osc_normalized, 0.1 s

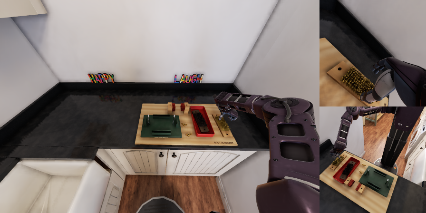R 537 -464 87, 0 0 -100, -3 -100 0, 59, tips 13 3 105, 20 75 106, 5 76 106, -8 34 55, -18 33 50. Camera 133 -9 623, 71 -5 -70, -7 -100 0

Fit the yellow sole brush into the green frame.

[0.004, 0.001, -0.038, 0.002, 0.001, -0.011, -0.51, 0.000, -0.010, 0.000, 0.001, 0.007, -0.001, 0.000, 0.008, 0.000, 0.000, 0.000, 0.000, 0.000, 0.000, 0.000]
